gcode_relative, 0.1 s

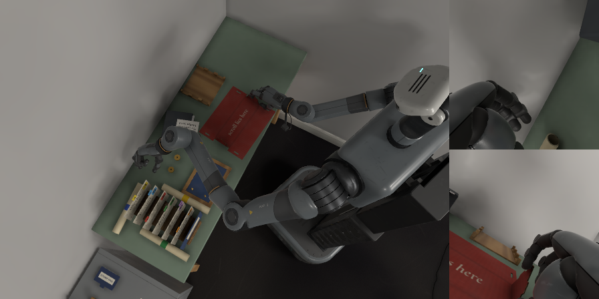R 527 5 832, 57 22 -79, 78 15 60, 23, tips 17 19 108, 26 74 109, 6 44 75, -13 40 67. L 572 531 905, -31 54 -78, -90 -44 5, 38, tips 17 -19 124, 26 -74 125, 6 -74 124, -13 -40 67. Base. Camera 100 537 2267, 23 -19 -95, -66 -76 -1

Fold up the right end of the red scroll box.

T1 G91 G1 X0.0 Y0.0 Z0.0 A0.0 B0.0 C0.0 S41.8
T1 M100 (thumb) 0.0 -3.2 4.5
T1 M100 (index) 0.2 2.7 4.6
T2 G91 G1 X0.0 Y0.0 Z0.0 A0.0 B0.0 C0.0 S39.2
